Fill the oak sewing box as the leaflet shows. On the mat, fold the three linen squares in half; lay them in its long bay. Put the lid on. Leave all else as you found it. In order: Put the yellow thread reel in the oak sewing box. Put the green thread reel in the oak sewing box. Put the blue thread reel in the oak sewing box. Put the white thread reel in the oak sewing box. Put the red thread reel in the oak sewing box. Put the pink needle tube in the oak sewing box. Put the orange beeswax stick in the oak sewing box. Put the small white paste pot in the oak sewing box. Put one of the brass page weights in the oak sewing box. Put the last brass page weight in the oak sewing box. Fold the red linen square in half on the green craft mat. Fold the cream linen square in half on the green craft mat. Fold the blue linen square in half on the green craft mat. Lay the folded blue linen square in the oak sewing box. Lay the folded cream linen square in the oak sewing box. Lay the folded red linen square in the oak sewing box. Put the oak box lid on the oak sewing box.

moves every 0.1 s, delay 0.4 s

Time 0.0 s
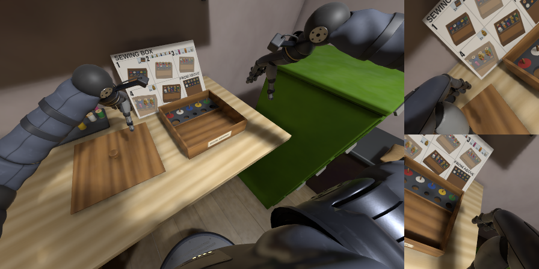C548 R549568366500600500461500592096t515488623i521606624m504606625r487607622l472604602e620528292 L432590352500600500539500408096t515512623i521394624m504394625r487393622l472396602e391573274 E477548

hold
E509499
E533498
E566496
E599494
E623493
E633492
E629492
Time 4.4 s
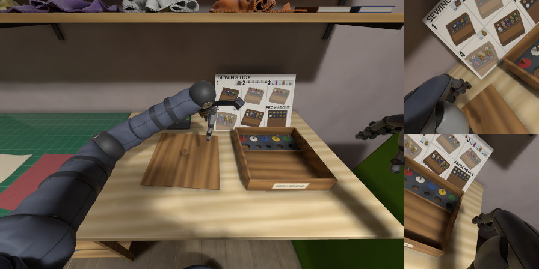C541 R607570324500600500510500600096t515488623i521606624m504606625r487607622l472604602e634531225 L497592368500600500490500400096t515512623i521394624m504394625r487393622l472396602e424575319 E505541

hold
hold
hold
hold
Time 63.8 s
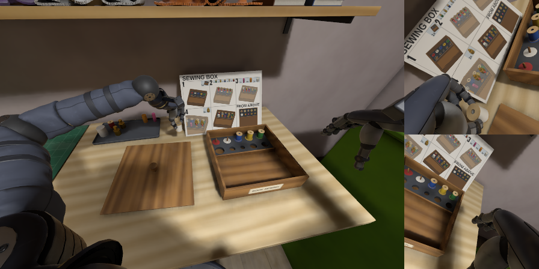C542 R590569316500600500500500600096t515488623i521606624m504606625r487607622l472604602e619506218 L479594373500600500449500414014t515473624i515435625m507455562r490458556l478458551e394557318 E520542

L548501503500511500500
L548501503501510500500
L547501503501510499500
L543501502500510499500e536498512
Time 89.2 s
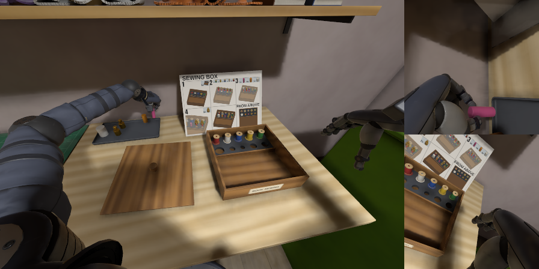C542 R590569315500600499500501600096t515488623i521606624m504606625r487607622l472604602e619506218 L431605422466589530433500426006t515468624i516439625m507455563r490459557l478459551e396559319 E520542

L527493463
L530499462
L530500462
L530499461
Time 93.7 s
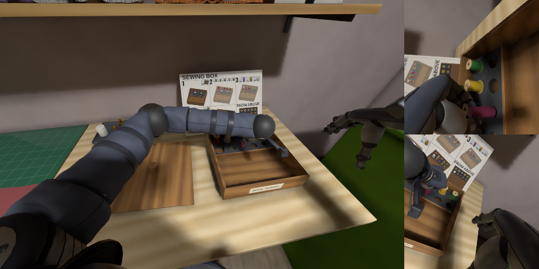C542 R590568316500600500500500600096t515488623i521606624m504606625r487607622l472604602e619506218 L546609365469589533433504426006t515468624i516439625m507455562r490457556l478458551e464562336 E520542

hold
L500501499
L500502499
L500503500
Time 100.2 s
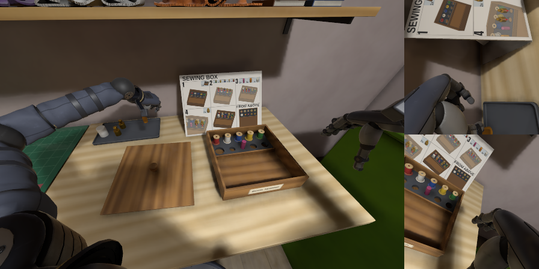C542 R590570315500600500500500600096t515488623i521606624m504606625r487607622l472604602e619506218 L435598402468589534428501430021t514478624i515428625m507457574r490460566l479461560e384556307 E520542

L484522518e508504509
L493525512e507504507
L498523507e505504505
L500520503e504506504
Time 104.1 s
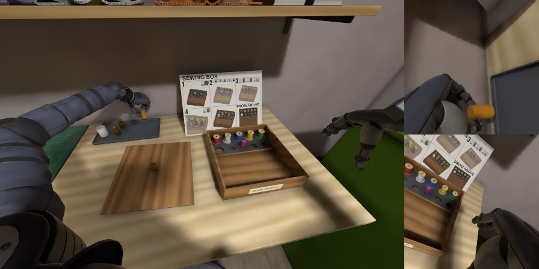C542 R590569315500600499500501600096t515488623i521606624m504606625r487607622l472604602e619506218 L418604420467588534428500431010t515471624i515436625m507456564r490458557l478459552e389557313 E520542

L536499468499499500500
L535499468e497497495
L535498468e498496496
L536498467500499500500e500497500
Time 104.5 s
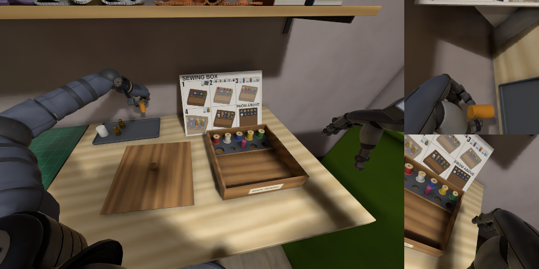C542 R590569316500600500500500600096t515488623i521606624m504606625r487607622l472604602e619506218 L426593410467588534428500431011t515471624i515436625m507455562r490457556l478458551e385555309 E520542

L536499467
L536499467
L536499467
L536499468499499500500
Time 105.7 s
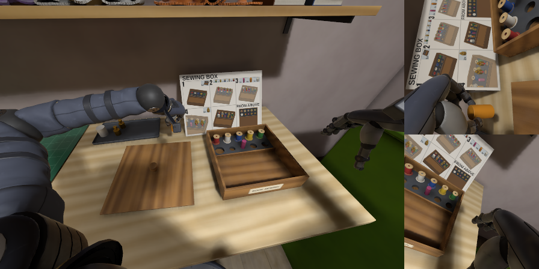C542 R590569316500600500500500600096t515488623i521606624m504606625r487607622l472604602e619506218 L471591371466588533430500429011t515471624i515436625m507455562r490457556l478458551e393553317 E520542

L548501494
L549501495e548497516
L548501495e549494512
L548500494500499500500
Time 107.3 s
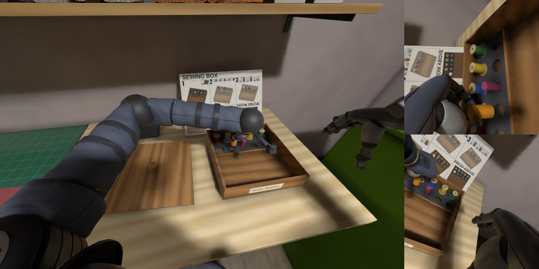C542 R590568315500600499500501600096t515488623i521606624m504606625r487607622l472604602e619506218 L534605362465588531432499427011t515471624i515436625m507455562r490457556l478458551e454557337 E520542

hold
hold
L499500500
L499501500
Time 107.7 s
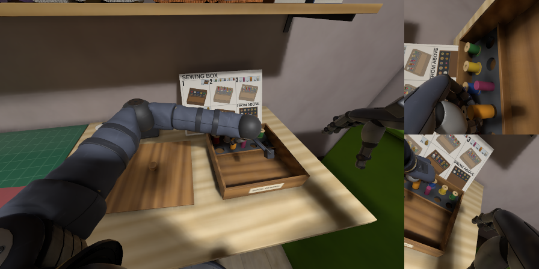C542 R590568316500600500500500600096t515488623i521606624m504606625r487607622l472604602e619506218 L534609362465589531433500426011t515471624i515436625m507455562r490457556l478458551e454559337 E520542

L499502500
L500502500
L500503500
L500504500
L500504500
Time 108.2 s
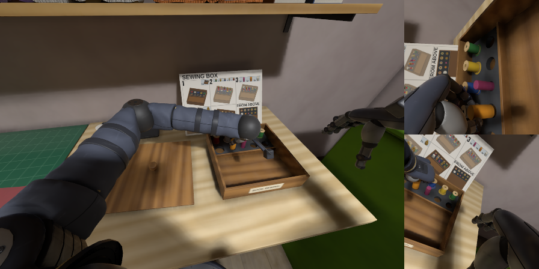C542 R590568316500600500500500600096t515488623i521606624m504606625r487607622l472604602e619506218 L534610363466589531433500426011t515471624i515436625m507455562r490457556l478458551e454560337 E520542

L500504500
L499504499
L499504500
L500503500
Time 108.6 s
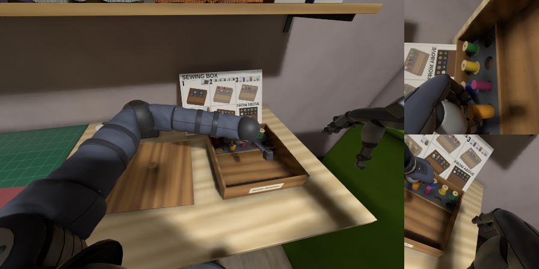C542 R590568316500600500500500600096t515488623i521606624m504606625r487607622l472604602e619506218 L534611363466589531433500426011t515471624i515436625m507455562r490457556l478458551e454561337 E520542

L500502500
L500501500
hold
hold
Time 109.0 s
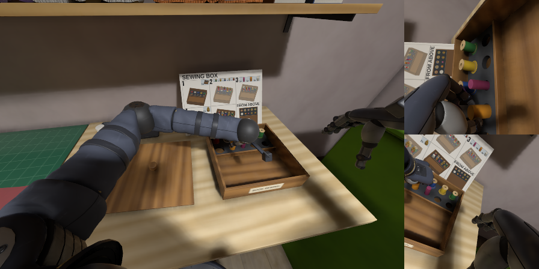C542 R590568316500600500500500600096t515488623i521606624m504606625r487607622l472604602e619506218 L534613363465589531433500426011t515471624i515436625m507455562r490457556l478458551e454561337 E520542

Lt500491498i501509498
Lt500497499i500503499
Lt500501500i500499500
Lt500502500i500498500
Lt500503500i500497500
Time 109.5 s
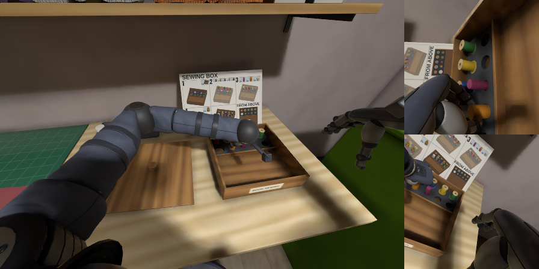C542 R590568316500600500500500600096t515488623i521606624m504606625r487607622l472604602e619506218 L534614363465589531433500426011t515471624i515436625m507455562r490457556l478458551e454562337 E520542

Lt500504500i500496500
Lt500504500i500496500m500501505r500500503l501501504
Lm500502507r500501504l500501503
Lm499501508r500502507l501502506
Lm499500506r500501504l500500503
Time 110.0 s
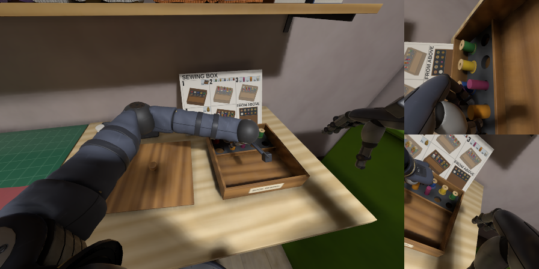C542 R590568316500600500500500600096t515488623i521606624m504606625r487607622l472604602e619506218 L534614363465589531433500426014t515473624i515433625m507455562r490457556l478458551e454562337 E520542

Lm500500505r500499504l500500503
Lm500500502r500500502l500500502
Lm500500502r500500502
hold
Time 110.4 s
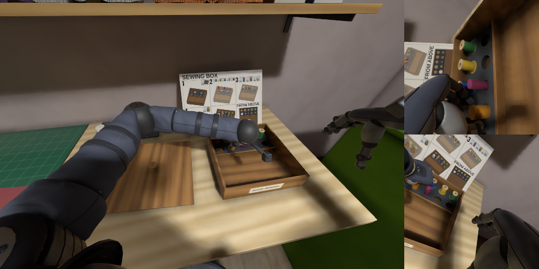C542 R590568316500600500500500600096t515488623i521606624m504606625r487607622l472604602e619506218 L534614363466589531433500426019t515477624i515429625m507456569r490459560l478460554e454562337 E520542

Lr500501501l501500501
Lr500501501
L500494500
L500488500r500500501l500501501
L500482500
L499477500t500501500
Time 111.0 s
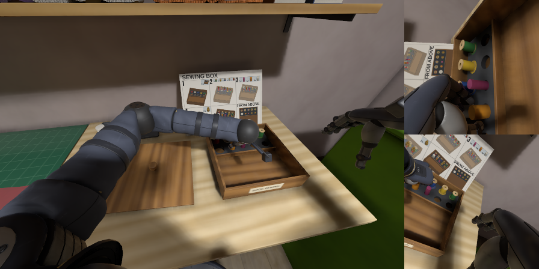C542 R590568316500600500500500600096t515488623i521606624m504606625r487607622l472604602e619506218 L534614363466589531433500426019t515477624i515429626m506457574r490460565l479460559e454562337 E520542

L493472500500500499500
Re500500500 L484470502500499499500t500503500i500498500e483483501
L469478506498496497500e470487500
L456488509497495495500t500503500i500497500
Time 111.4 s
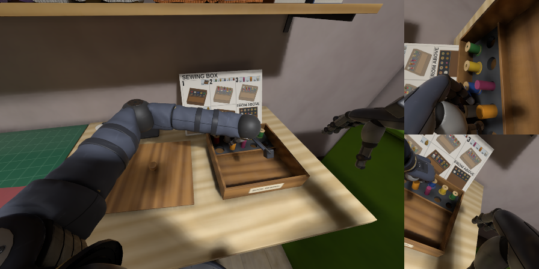C542 R590568316500600500500500600096t515488623i521606624m504606625r487607622l472604602e619506218 L534608363466589531433500426019t515477624i515429626m506457574r490460566l478461560e454560337 E520542

L448495510497494495500
L447497510497494495500t501503500i500497500
L448498509497494495500e447501487
L448497509497494495500t500504500i500497500e447500483
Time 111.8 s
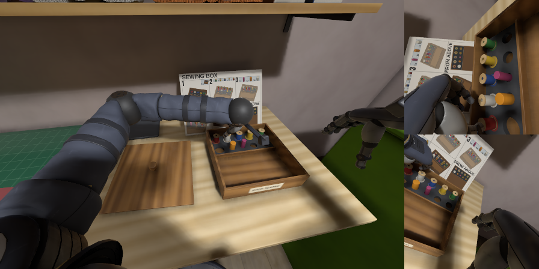C542 R590568316500600500500500600096t515488623i521606624m504606625r487607622l472604602e619505218 L524597364467590529435501424023t515479624i515427626m506456574r490460566l478461560e446553338 E520542

L448497509497494495500i500497500e450501480
L447498509496494495500t500503500i500497500e452502477
L447497510496495495500t500503500i500497500e454501474
L448497510497495495500t500503500i500497500e457500471
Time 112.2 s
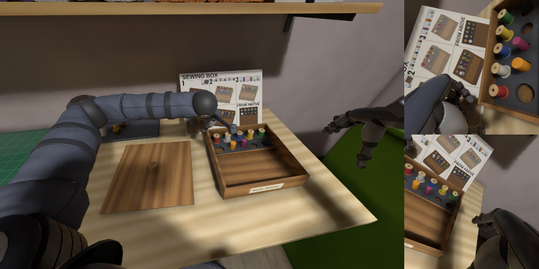C542 R590568316500600500500500600096t515488623i521606624m504606625r487607622l472604602e619506217 L502596368473594523442503418027t515482624i515424626m506456574r490460566l478461560e423555334 E520542

L448498510498494495500
L448499510498495496500
L448500510497496496500
L448500510498496497500
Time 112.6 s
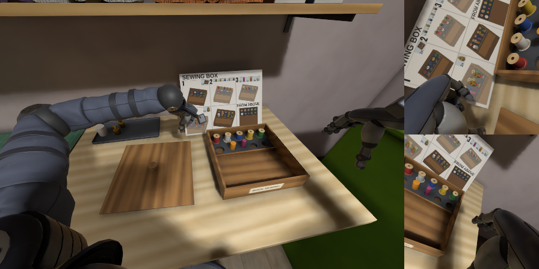C542 R590568315500600499500501600096t515488623i521606624m504606625r487607622l472604602e619506218 L480595372479596516449503414033t515486624i515420626m506456574r490460566l478461560e402555324 E520542

L448501510499496497500
L448501510498497497500
L448501510498497497500
L448501510499497497500
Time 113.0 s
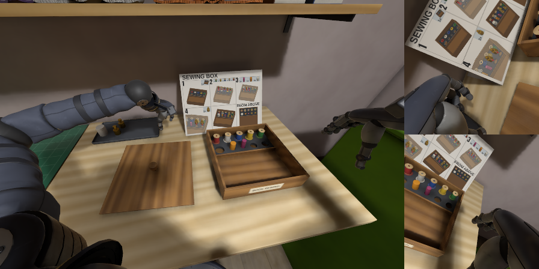C542 R590568316500600500500500600096t515488623i521606624m504606625r487607622l472604602e619506218 L458595376484598511456503410035t515487624i515419626m506456574r490460566l478461560e386556310 E520542

L448501510499497497500
L448501510498497497500
L448501510498497497500
L448502510499496498500
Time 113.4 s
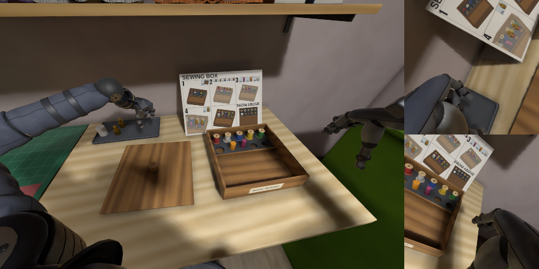C542 R590568316500600500500500600096t515488623i521606624m504606625r487607622l472604602e619506218 L435596381488599508460503408035t515487624i515419626m506456574r490460566l478461560e377556298 E520542

L448501509499496498500
L449501509498497497500
L449501510498497497500
L449502510499497497500
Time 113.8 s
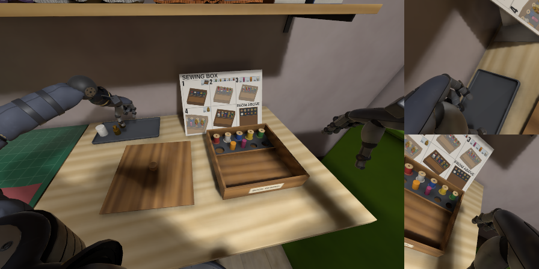C542 R590568316500600500500500600096t515488623i521606624m504606625r487607622l472604602e619506218 L413596385492600505464502407035t515487624i515419626m506456574r490460566l478461560e373555290 E520542

L450501510499497497500
L453503509499497498500
L462512507499497499500
L474521505499498499500
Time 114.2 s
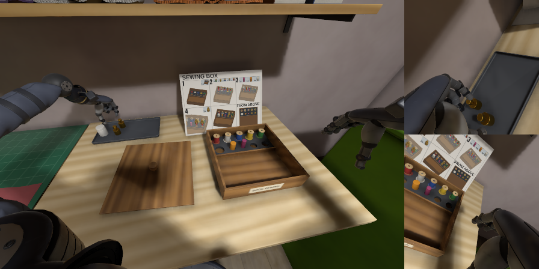C542 R590568316500600500500500600096t515488623i521606624m504606625r487607622l472604602e619506218 L391597389497600502469501405035t515487624i515419626m506456574r490460566l478461560e372555288 E520542

L487526503
L496526501
L500522500
L501517500
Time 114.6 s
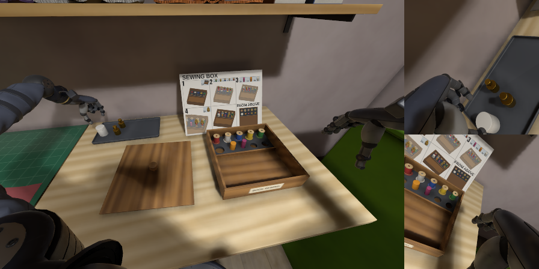C542 R590568316500600500500500600096t515488623i521606624m504606625r487607622l472604602e619506218 L373601393500600500473500404035t515487624i515419626m506456574r490460566l478461560e373556291 E520542

L500513500
L500510500
L500509499
L500508499
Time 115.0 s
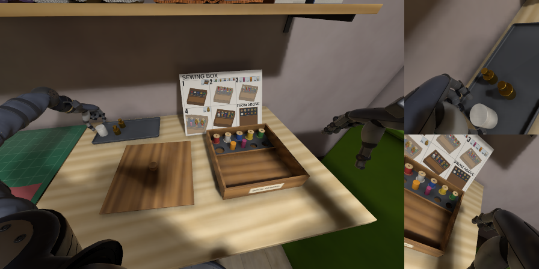C542 R590568316500600500500500600096t515488623i521606624m504606625r487607622l472604602e619506218 L371611393500600500473500404035t515487624i515419626m506456574r490460566l478461560e374557293 E520542

L500505500
hold
hold
hold
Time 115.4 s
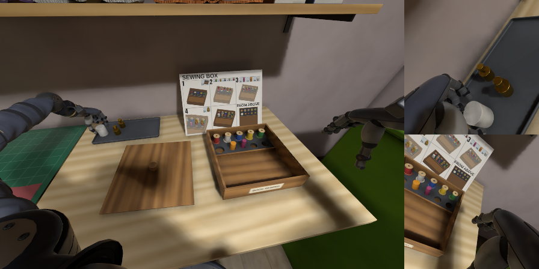C542 R590568316500600500500500600096t515488623i521606624m504606625r487607622l472604602e619506218 L371615393500600500473500404035t515487624i515419626m506456574r490460566l478461560e374558293 E520542

L500499499
Lt500495500i500504500
L500500499t500494500i500505500
Li500505500
Lt500496500i500505500
Lt500497500i500506500
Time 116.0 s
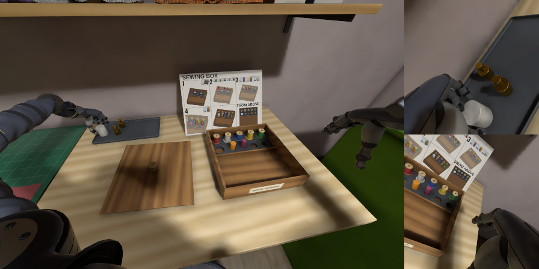C542 R590568316500600500500500600096t515488623i521606624m504606625r487607622l472604602e619506218 L371616393500600500473500404035t515487624i515419626m506456574r490460566l478461560e374558293 E520542

Lt500497500i500506500
Lt500496500i500506500
Lt500501500i500502499
Lt500495499i500507498m500500499r500500499l500500499
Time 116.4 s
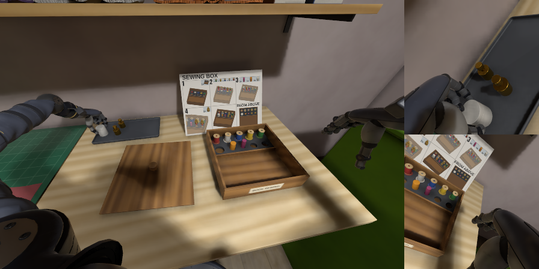C542 R590568316500600500500500600096t515488623i521606624m504606625r487607622l472604602e619506218 L371616393500600500473500404026t515482624i515425626m506456574r490460566l478461560e374558293 E520542

Lt501489498i501512497m500500497r500500497l501500497
Lt501484497i501514497
Lt501485497i502513497m500500497r500500497l501499497
Lt501485497i502513497m500500497r500500497l501499497
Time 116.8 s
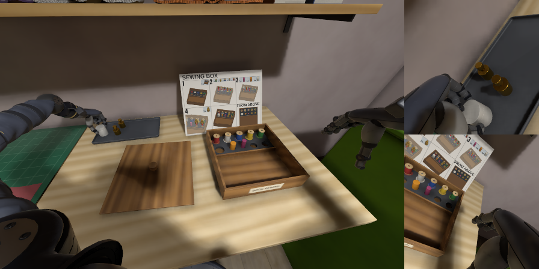C542 R590568316500600500500500600096t515488623i521606624m504606625r487607622l472604602e619506218 L371616393500600500473500404023t515481624i515429625m506456574r490460566l478461560e374558293 E520542

Lm500500497
Lm500500497r500500497l500500498
L500499500m500500497l500500498
L500494500m500500497r500499497l500500498
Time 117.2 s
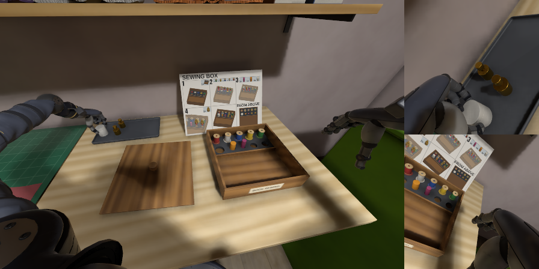C542 R590568316500600500500500600096t515488623i521606624m504606625r487607622l472604602e619506218 L371616393500600500473500404021t515479624i515430625m506456571r490460563l479461557e374558293 E520542

L500489500
L500483499m500500497r500499498l500499498
L500478499
L500471500
